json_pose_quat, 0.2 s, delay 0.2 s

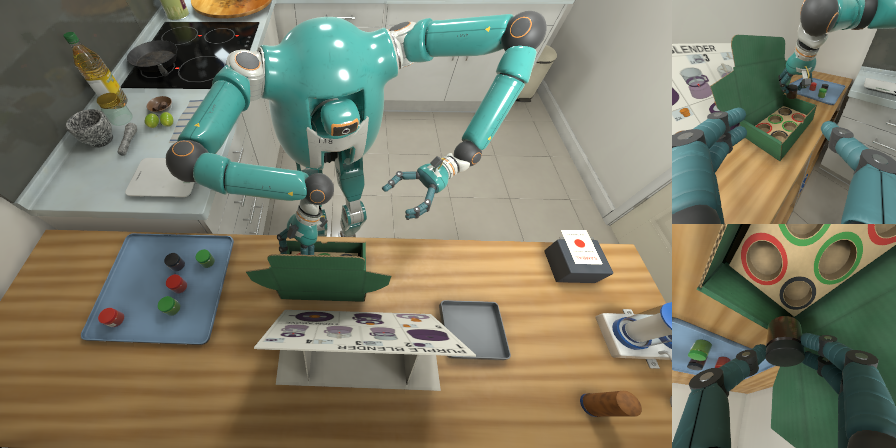R 493 -225 136, 25 -44 -86, 86 52 -2, 35, tips 0 -26 145, 12 26 146, -12 26 146. L 429 95 218, 30 -93 -21, -95 -30 1, 84, tips 0 51 145, 12 -50 146, -12 -50 147. Base. Camera 872 -180 882, -52 12 -85, 24 97 -1
{"right": {"position": [0.493, -0.225, 0.136], "rotation": [0.224, 0.473, 0.841, -0.136], "gripper": 0.035, "thumb": [0.000, -0.026, 0.145], "index": [0.012, 0.026, 0.146], "middle": [-0.012, 0.026, 0.146]}, "left": {"position": [0.429, 0.095, 0.218], "rotation": [0.372, 0.630, -0.458, 0.505], "gripper": 0.084, "thumb": [0.000, 0.051, 0.145], "index": [0.012, -0.050, 0.146], "middle": [-0.012, -0.050, 0.147]}, "base": [0.000, 0.000, 0.000]}

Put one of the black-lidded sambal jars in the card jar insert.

{"right": {"position": [0.502, -0.201, 0.131], "rotation": [0.228, 0.455, 0.851, -0.127], "gripper": 0.020, "thumb": [0.000, -0.011, 0.140], "index": [0.012, 0.014, 0.143], "middle": [-0.012, 0.014, 0.143]}, "left": {"position": [0.429, 0.095, 0.219]}}
